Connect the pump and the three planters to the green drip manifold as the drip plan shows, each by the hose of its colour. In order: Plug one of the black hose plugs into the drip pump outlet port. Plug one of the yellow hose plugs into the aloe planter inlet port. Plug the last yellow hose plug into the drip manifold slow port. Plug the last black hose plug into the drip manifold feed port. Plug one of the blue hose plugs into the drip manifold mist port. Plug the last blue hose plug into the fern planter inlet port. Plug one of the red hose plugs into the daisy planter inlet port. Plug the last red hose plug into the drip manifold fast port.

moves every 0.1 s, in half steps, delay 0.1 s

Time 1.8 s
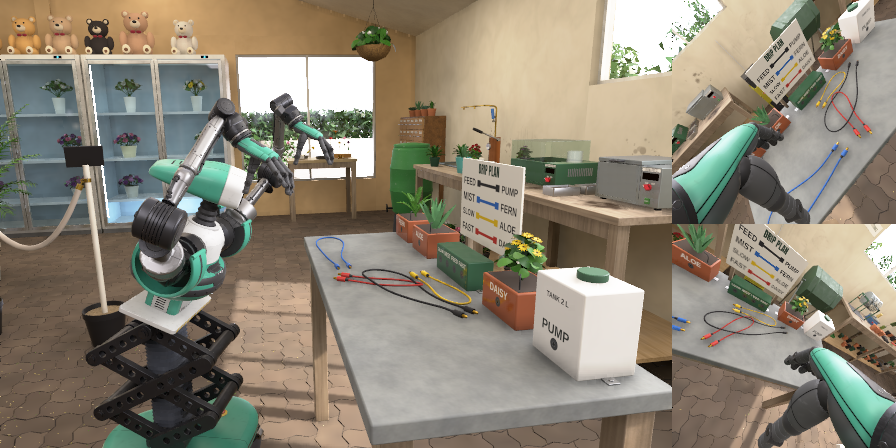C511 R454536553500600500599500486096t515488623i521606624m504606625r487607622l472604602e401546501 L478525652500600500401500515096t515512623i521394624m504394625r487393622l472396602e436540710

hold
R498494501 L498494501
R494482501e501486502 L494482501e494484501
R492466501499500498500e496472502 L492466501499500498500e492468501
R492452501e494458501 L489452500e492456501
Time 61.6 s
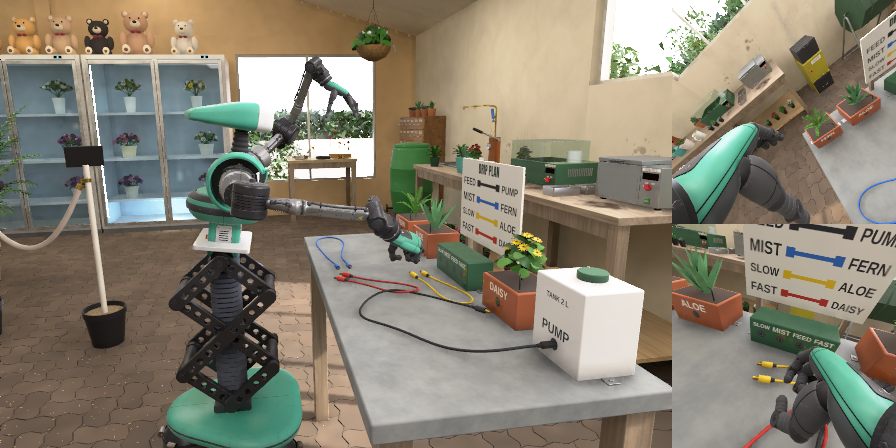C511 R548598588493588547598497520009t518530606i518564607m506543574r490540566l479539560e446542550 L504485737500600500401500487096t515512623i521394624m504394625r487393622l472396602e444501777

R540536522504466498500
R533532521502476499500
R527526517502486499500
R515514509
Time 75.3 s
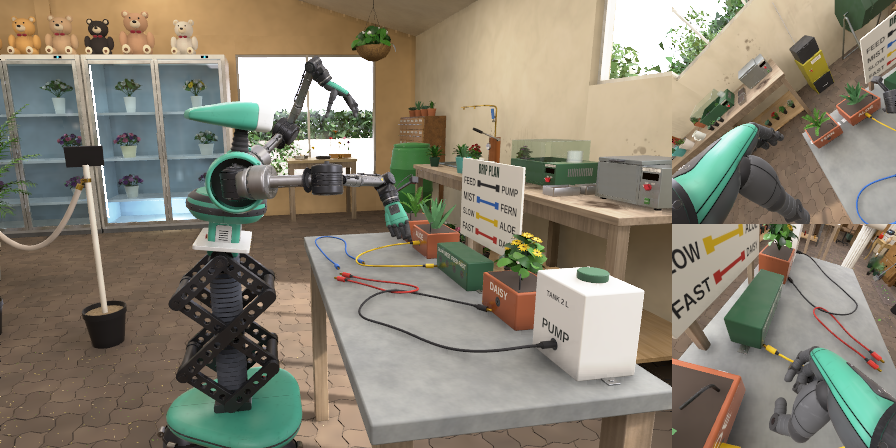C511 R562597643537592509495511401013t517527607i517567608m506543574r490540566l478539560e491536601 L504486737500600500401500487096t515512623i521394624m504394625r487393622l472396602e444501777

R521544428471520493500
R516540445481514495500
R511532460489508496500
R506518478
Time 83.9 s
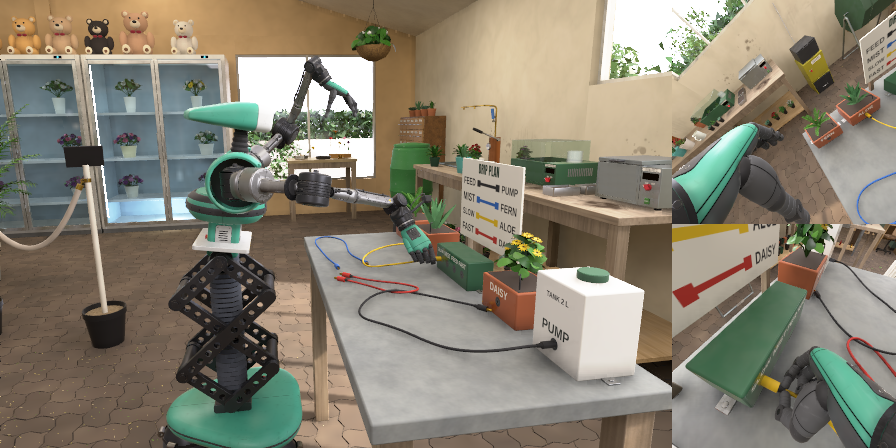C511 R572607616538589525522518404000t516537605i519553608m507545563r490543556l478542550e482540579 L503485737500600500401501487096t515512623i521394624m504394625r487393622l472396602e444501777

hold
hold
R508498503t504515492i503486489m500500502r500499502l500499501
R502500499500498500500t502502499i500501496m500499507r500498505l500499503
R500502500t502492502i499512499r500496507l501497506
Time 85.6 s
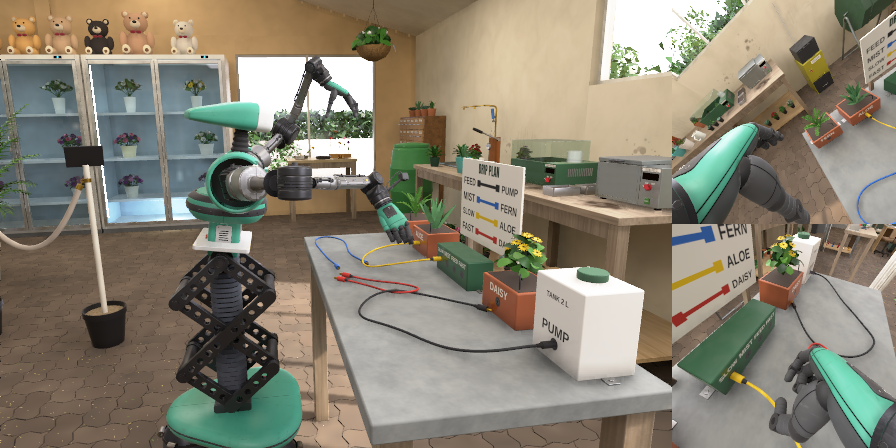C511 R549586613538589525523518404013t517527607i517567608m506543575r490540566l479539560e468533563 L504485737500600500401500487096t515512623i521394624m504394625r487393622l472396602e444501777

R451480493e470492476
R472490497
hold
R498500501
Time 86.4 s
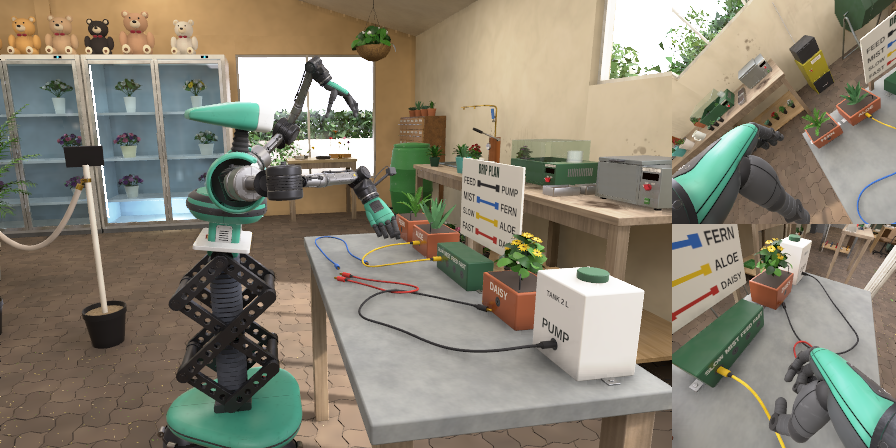C511 R543583611537589525523518404013t517527607i517567608m506543575r490540566l479539560e464532559 L504485737500600500401500487096t515512623i521394624m504394625r487393622l472396602e444501776

B500487500
B500481500
B500475500
B500471500
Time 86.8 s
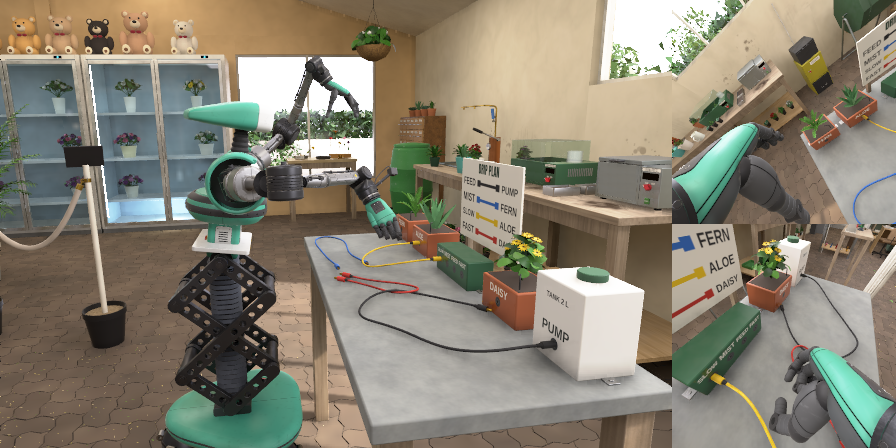C511 R544584603537589525522518404013t517527607i517567608m506543575r490540566l479539560e465532552 L505485728500600500401500487096t515512623i521394624m504394625r487393622l472396602e445501769

B499466500
B499461501
B500456501
B500452500
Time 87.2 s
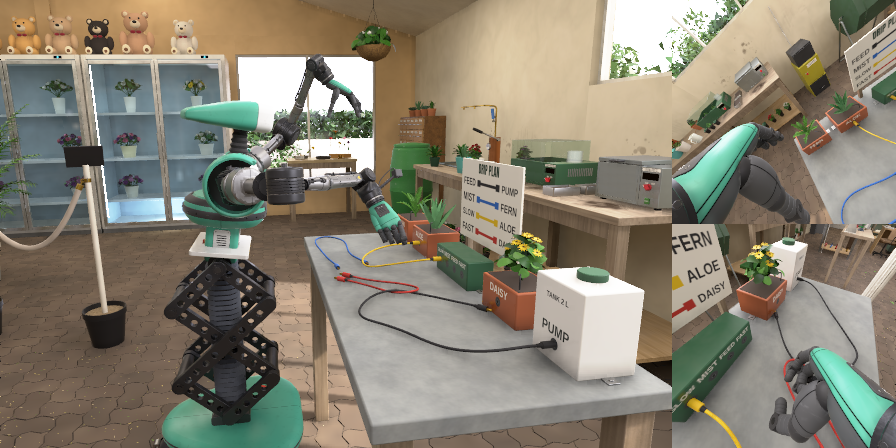C511 R546583587537589525523518404013t517527607i517567608m506543575r490540566l479539560e467532536 L507485712500600500401500487096t515512623i521394624m504394625r487393622l472396602e447501753

B499448500
B499445500
B500442500
B500439500
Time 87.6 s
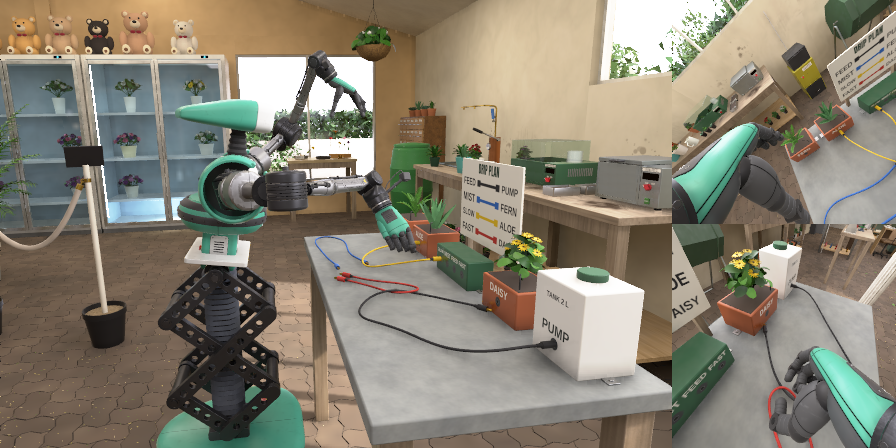C511 R549584566537589525523518404013t517527607i517567608m506543575r490540566l479539560e470532514 L510485692500600500401500487096t515512623i521394624m504394625r487393622l472396602e450501731

B499437501
B499436501
B499435500
B500434500
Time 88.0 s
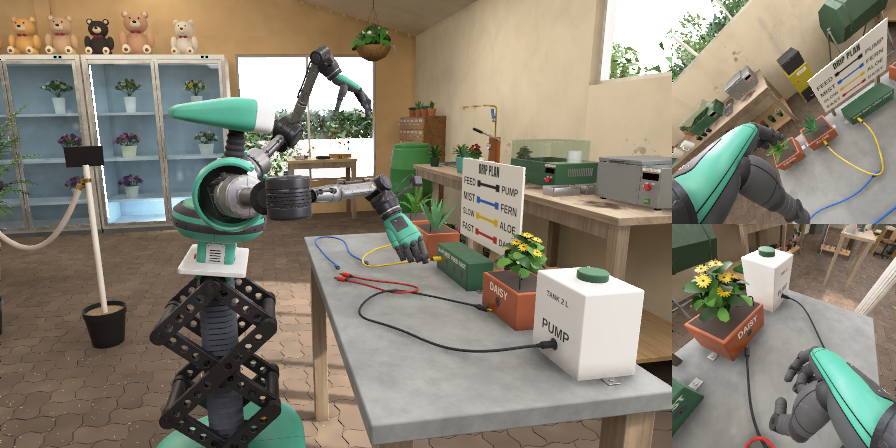C511 R553584537537589526523518404013t517527607i517567608m506543575r490540566l479539560e474532488 L514485662500600500401500487096t515512623i521394624m504394625r487393622l472396602e453501705

B500434500
B500435500
B499435500
B499437501
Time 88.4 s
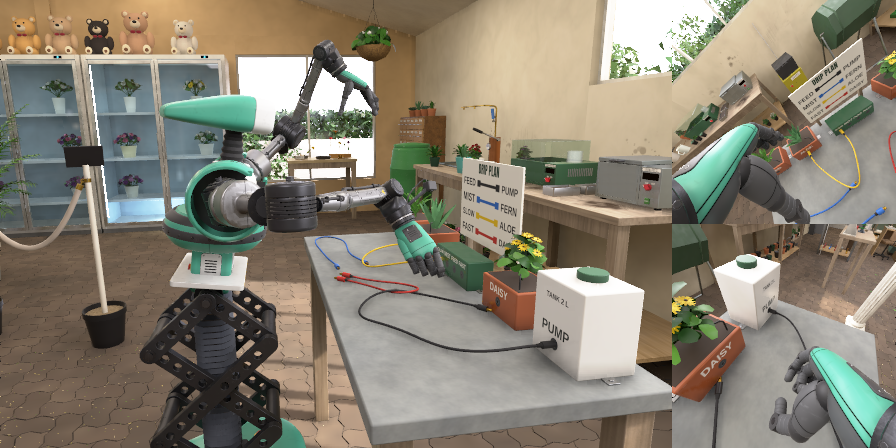C511 R556584513537589526523518404013t517527607i517567608m506543575r490540566l479539560e477532461 L518485639500600500401500487096t515512623i521394624m504394625r487393622l472396602e457501678

B499439501
B500441500
B500443500
B499447500
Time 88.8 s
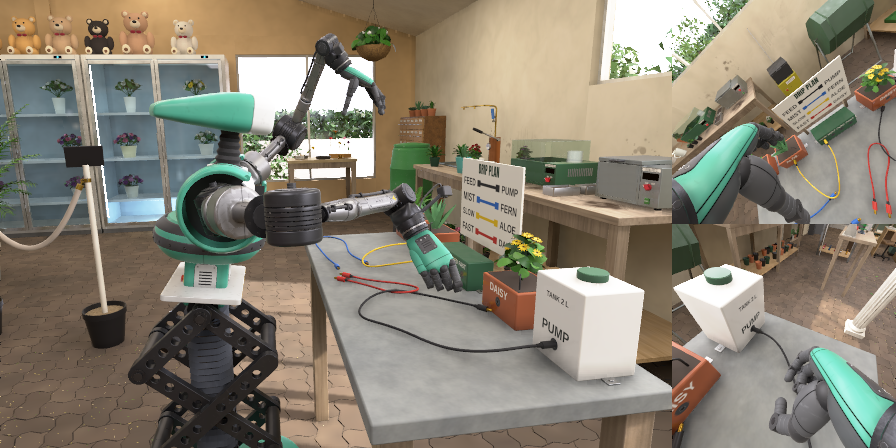C511 R560584489537589526523518404013t517527607i517567608m506543575r490540566l479539560e481532437 L520485614500600500401500486096t515512623i521394624m504394625r487393622l472396602e460501654

B499451500
B500455500
B500459501
B499464500
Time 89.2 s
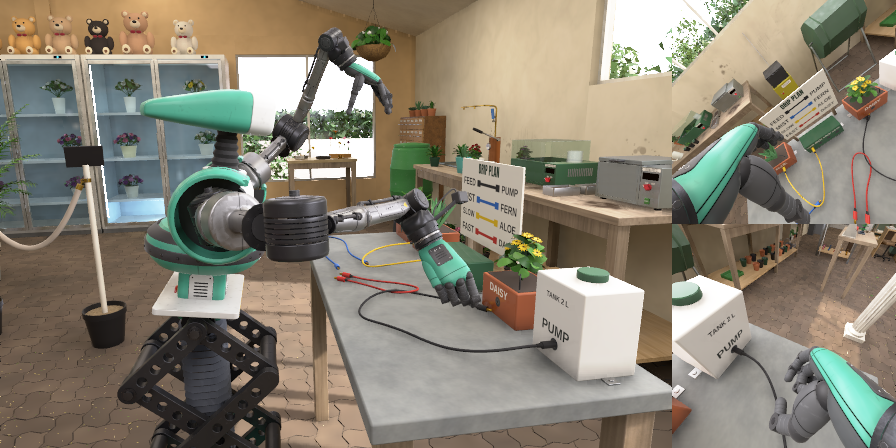C511 R562584470537589526523518404013t517527607i517567608m506543575r490540566l479539560e483532418 L523485595500600500401500486096t515512623i521394624m504394625r487393622l472396602e463501635

B500469500
B500474500
B500479500
B499484500
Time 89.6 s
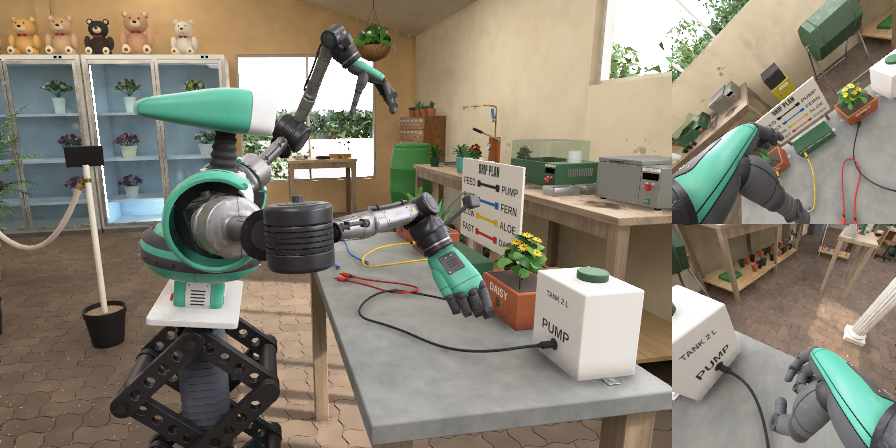C511 R564584459537589526523518404013t517527607i517567608m506543575r490540566l479539560e485532406 L525485584500600500401500486096t515512623i521394624m504394625r487393622l472396602e464501623

B500490500
hold
hold
hold
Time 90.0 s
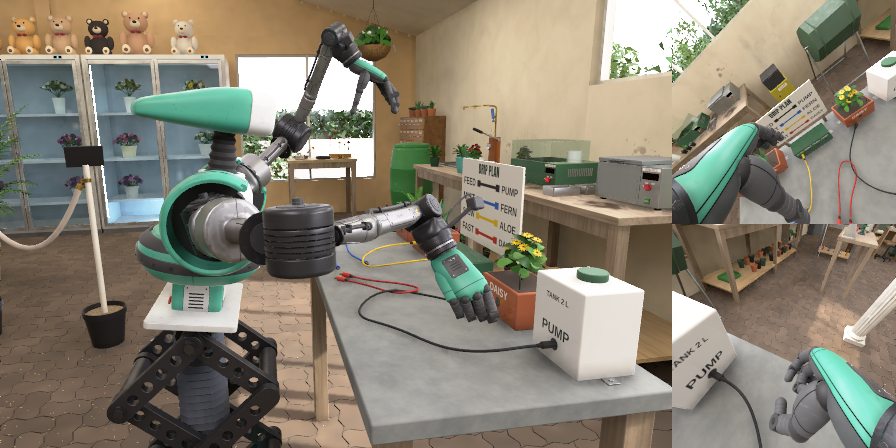C511 R564584456537589526523518404013t517527607i517567608m506543575r490540566l479539560e485532404 L525485582500600500401500486096t515512623i521394624m504394625r487393622l472396602e465501621

Lm500501500
Li498500500m500515500r500508501l500501501
Li496500500m500547485r500538496l502520507
Li495500500m501554465r502562471l505552498
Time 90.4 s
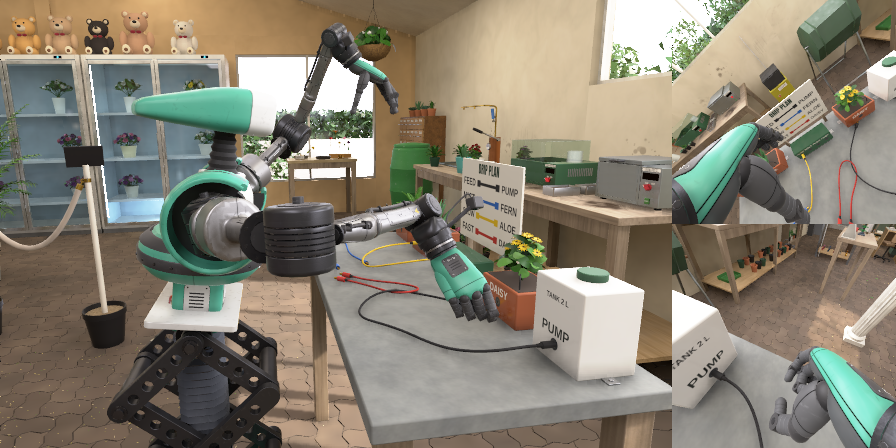C511 R564584456537589526523518404013t517527607i517567608m506543575r490540566l479539560e485532404 L525485582500600500401500486091t515512623i519394624m504417623r487409622l472402605e465501621

Lm502539454r502551451l507561471
Li498500500m502515466r503523453l505538452
Ll502511465
Ll500499484
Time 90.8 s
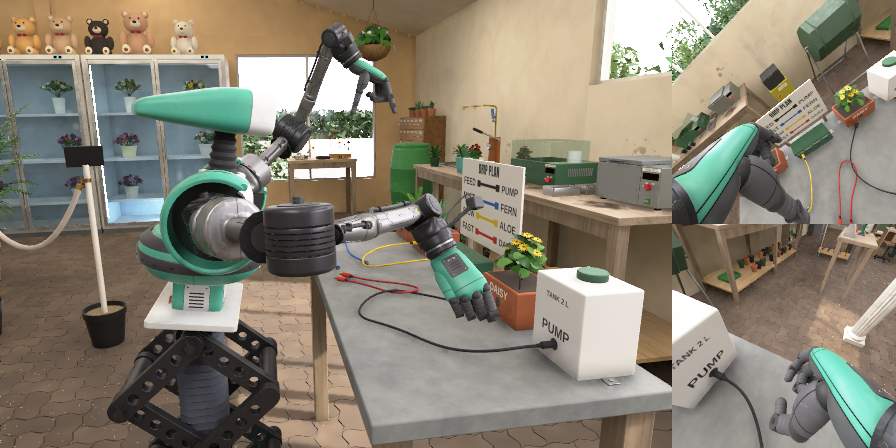C511 R564584457537589526523518404013t517527607i517567608m506543575r490540566l479539560e485532404 L525485582500600500401500486072t515512623i515395624m506456575r490460569l479462565e465501621

Lr500500498
L505512496r500500499e495502504
L512532488496498500500l500500499e488502512
L522558480494494501500e483510520
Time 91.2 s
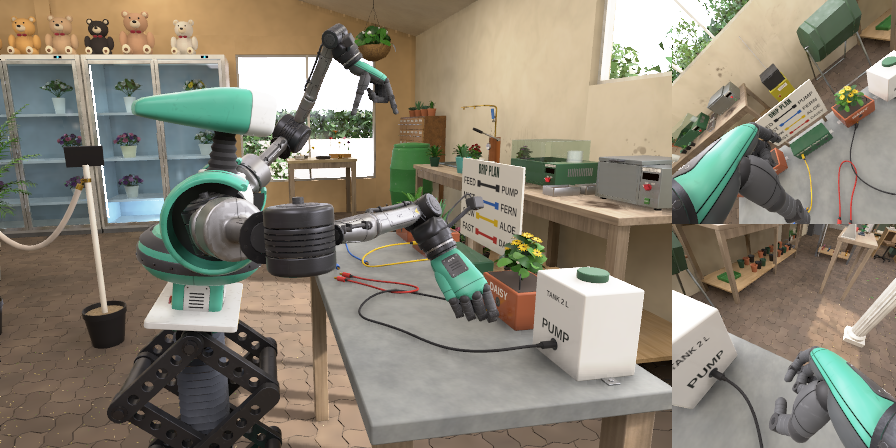C511 R564584456537589526523518404013t517527607i517567608m506543575r490540566l479539560e485532404 L527490580500600499401500485072t515512623i515394624m506456574r490460566l478461560e463501622

L528578473491492499500e490520522
L533592466489492500500e502534521
L537596465487490501500
L537596465489490500500
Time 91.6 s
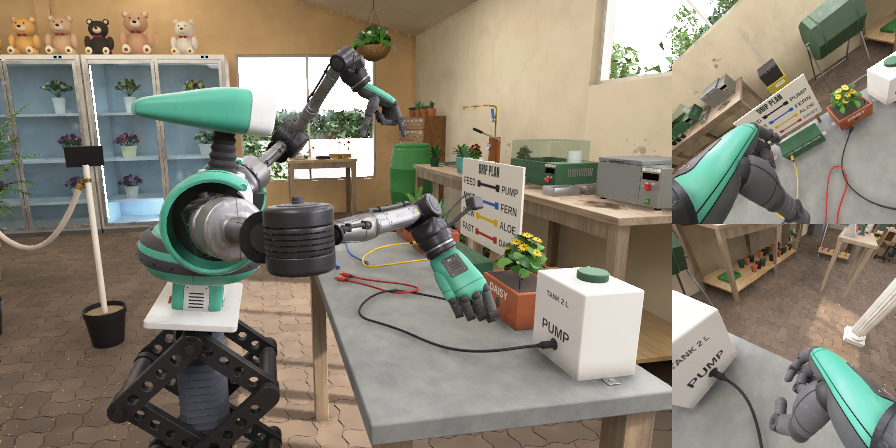C511 R564583457537589526523518404013t517527607i517567608m506543575r490540566l479539560e485531404 L533506574500600492402499480072t515512623i515394624m506456574r490460566l478461560e463507626

L535598465489492500500
L535596465488492498500
L535594465488490498500
L535596465488490498500
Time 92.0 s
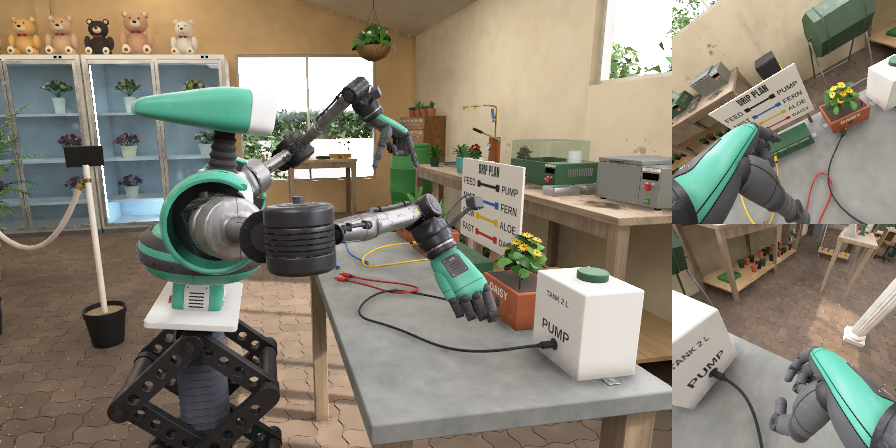C511 R564584457537589526523518404013t517527607i517567608m506543575r490540566l479539560e485532404 L541529565501599484404497473072t515512623i515394624m506456574r490460566l478461560e467515627

L535596465488492498500
L535596465488492498500
L535596465490492498500
L535596465490490498500e519534494
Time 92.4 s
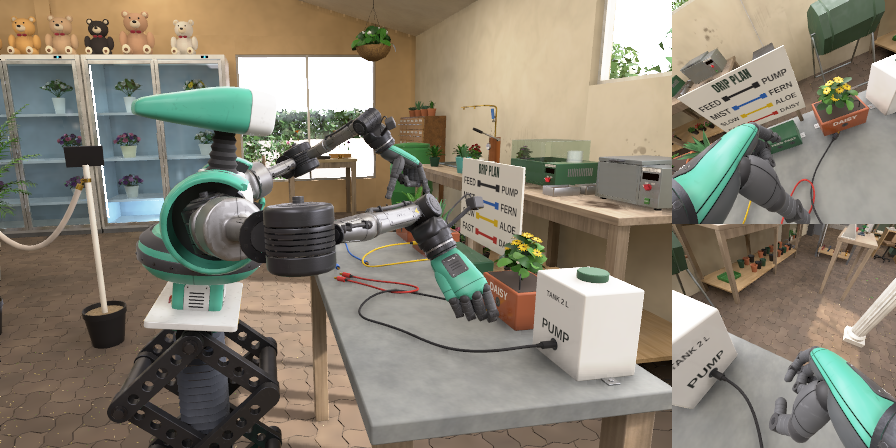C511 R564584457537589526523518404013t517527607i517567608m506543575r490540566l479539560e485532404 L548546559503597477405495468072t515512623i515394624m506456574r490460566l478461560e472524626

L535596465490490498500e523534488
L533596466488490498500e521536489
L533596466488492497500e523536483
L535596465489492496500
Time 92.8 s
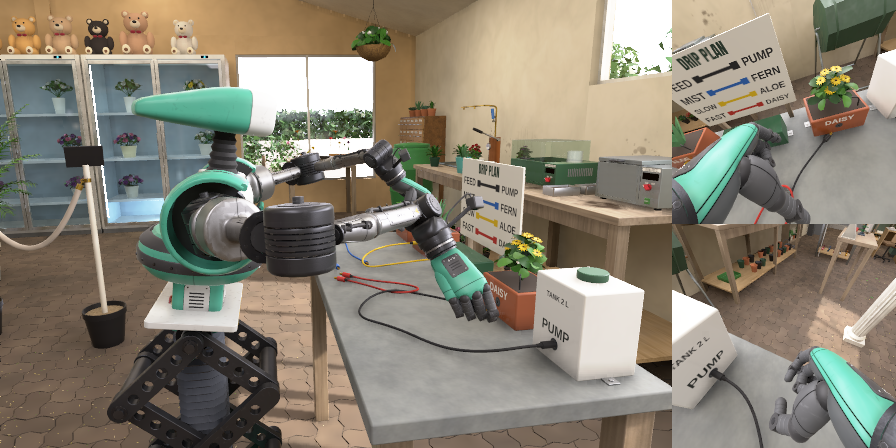C511 R564584456537589526523518404013t517527607i517567608m506543575r490540566l479539560e485532404 L555567551505595470408493462072t515512623i515394624m506456574r490460566l478461560e476531624

L536596463489490496500
L538594462489490496500
L544590460489490496500
L543582458490492498500e532538458
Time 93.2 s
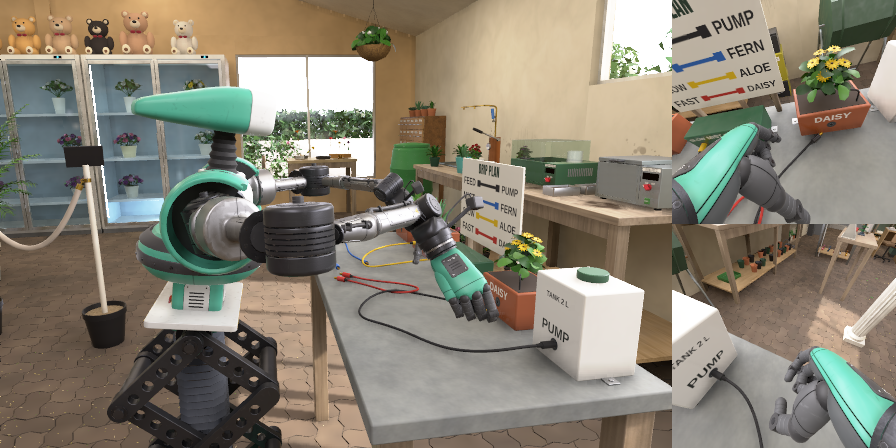C511 R564584456537589526523518404013t517527607i517567608m506543575r490540566l479539560e485531404 L563586542509592463410492457072t515512623i515394624m506456574r490460566l478461560e483540617

L543570458492492497500e531532456
L537552465494494496500e527526460
L529538472497494497500e520522465
L521518482e512510477
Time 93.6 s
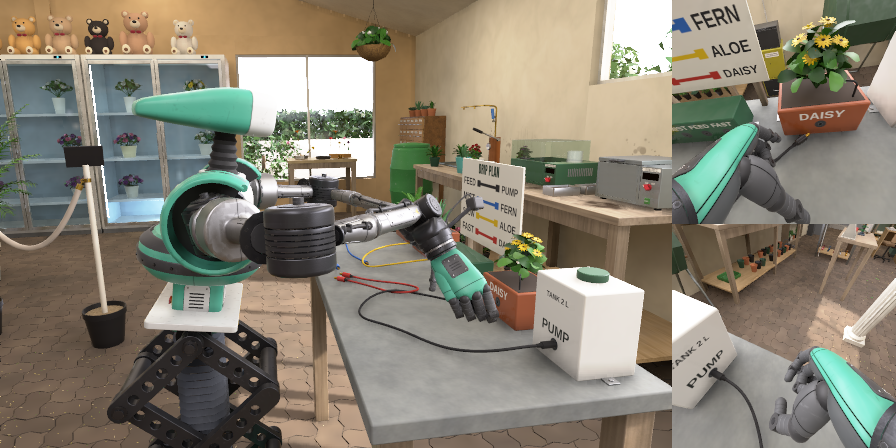C511 R564584456537589526523518404013t517527607i517567608m506543575r490540566l479539560e485532404 L571598534512591459412491454072t515512623i515394624m506456574r490460566l478461560e488546609

hold
L501502497499500498500
hold
hold
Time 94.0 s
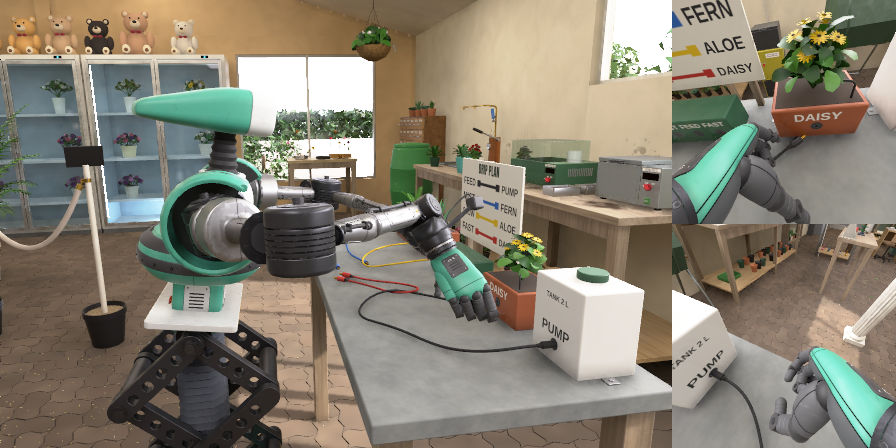C511 R564584457537589526523518404013t517527607i517567608m506543575r490540566l479539560e485532404 L572599533513590459412491453072t515512623i515394624m506456574r490460566l478461560e489547607

L508516503
L517534504
L517542504
L512538502
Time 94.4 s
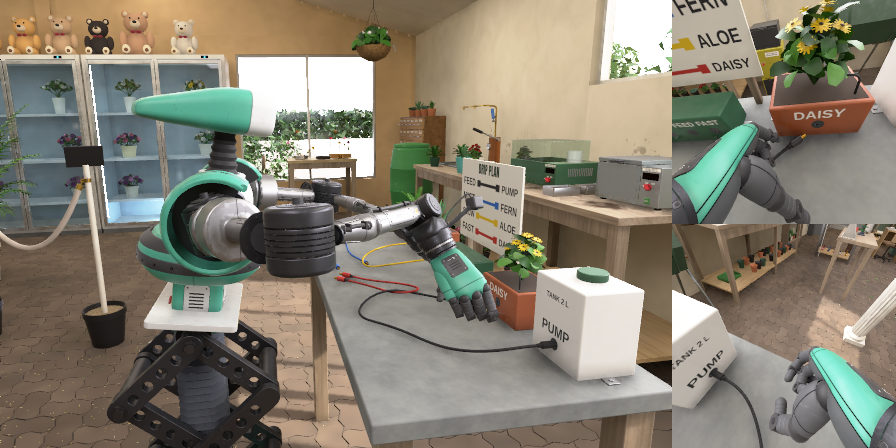C511 R564584456537589526523518404013t517527607i517567608m506543575r490540566l479539560e485532404 L574605534513590459412491453072t515512623i515394624m506456574r490460566l478461560e489550606

L504530500
L501524502
hold
L498506501
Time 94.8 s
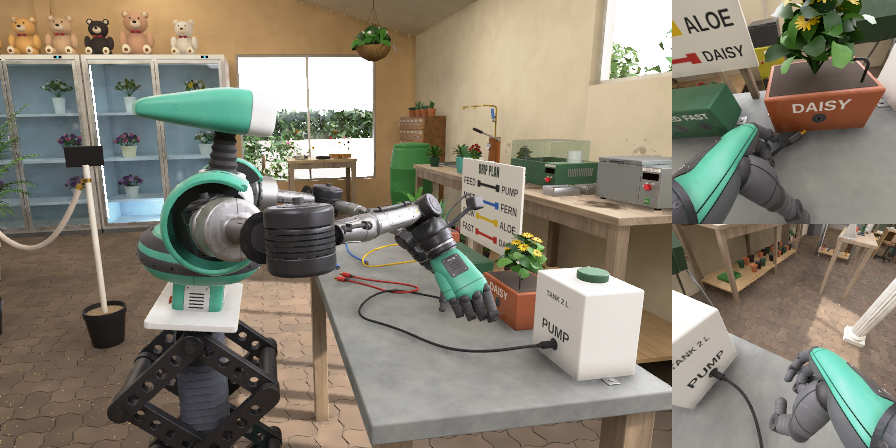C511 R564584456537589526523518404013t517527607i517567608m506543575r490540566l479539560e485532404 L575609534513590459412492453072t515512623i516394624m506456574r490460566l478461560e489552605

hold
hold
L501498502
L501494502i499501500
hold
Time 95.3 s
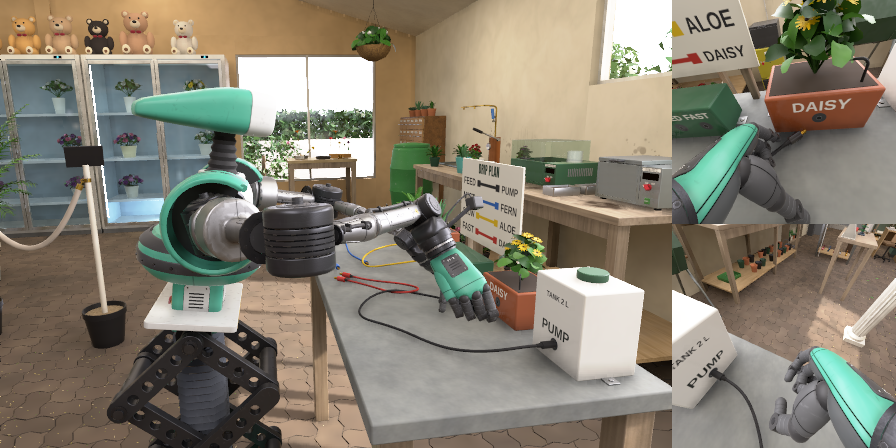C511 R564584456537589526523518404013t517527607i517567608m506543575r490540566l479539560e485532404 L575609534513590459412492453072t515512623i515395624m506456574r490460566l478461560e489552605

L497496499
L484496498e497492508
L470496496e493492514
L463498494e490496517
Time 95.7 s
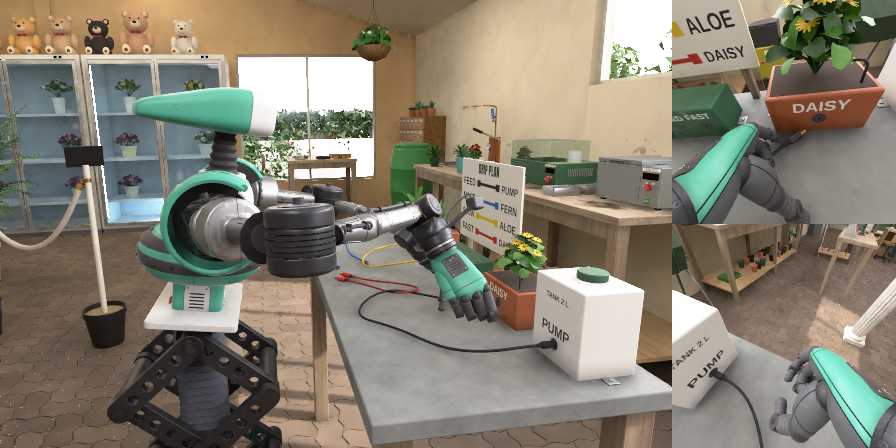C511 R564584456537589526523518404013t517527607i517567608m506543575r490540566l479539560e485532404 L573609534513590459412492453072t515512623i515395624m506456574r490460566l478461560e489551607

L460502493e490500517
L461502495
L460500493
L460498493
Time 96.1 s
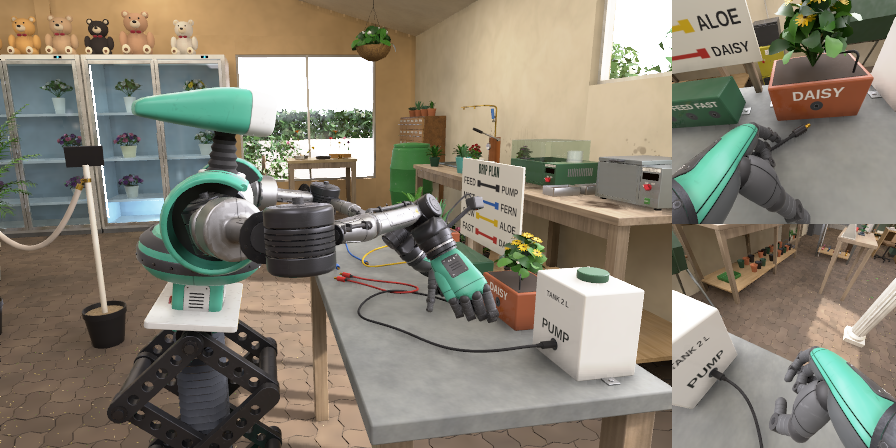C511 R564584456537589526523518404013t517527607i517567608m506543575r490540566l479539560e485532404 L565609533513590459412492453072t515512623i515395624m506456574r490460566l478461560e487551610

L465496493
L486482497500490496500
L509472501500480489500t500497501i500509502
L532474499500474485500t500492501i500514502
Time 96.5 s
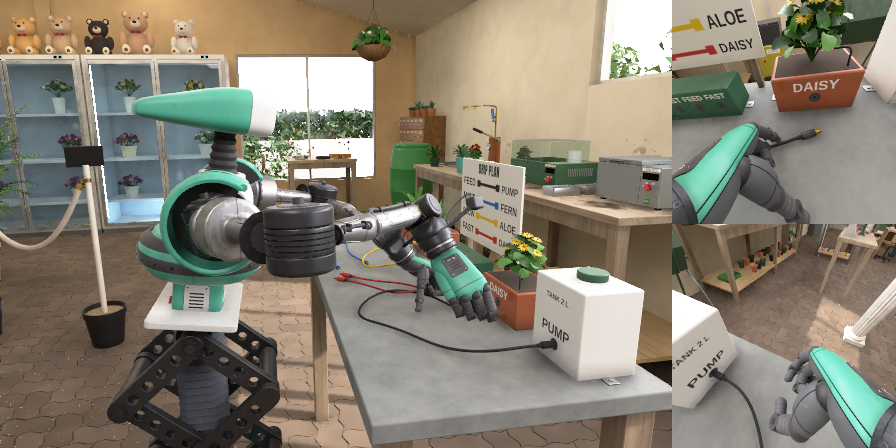C511 R564584457537589526523518404013t517527607i517567608m506543575r490540566l479539560e485532404 L561605532519590460415495447070t515512623i515397624m506456574r490460566l478461560e486551611

L548488499500472485500t500489501i500516496e521502463
L549498498501474487500t500488500i500512491e522502460
L539500501502478488500t500490497i501511484
L520500500501486493500t500490491i501510487
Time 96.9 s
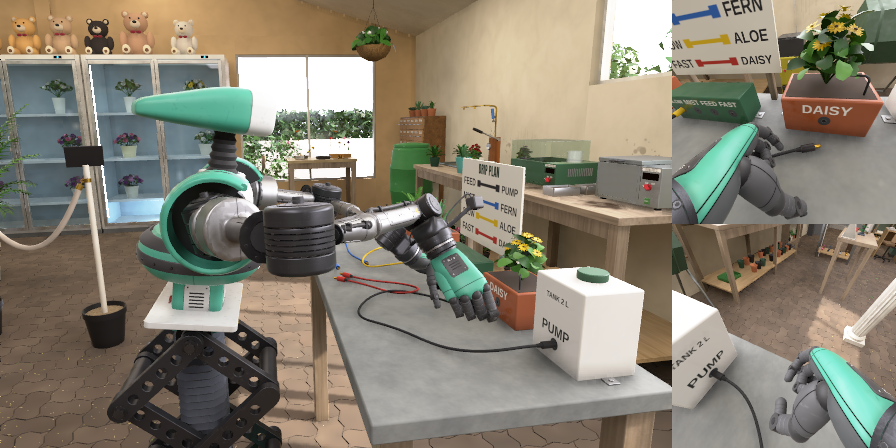C511 R564584456537589526523518404013t517527607i517567608m506543575r490540566l479539560e485532404 L570604532533587464425501434047t515498624i515416618m506456574r490460566l478461560e490552603

L506498499t500488483i501510492
Lt500490486i501510498
Lt501489492i501505500
Lt501490497i500505500
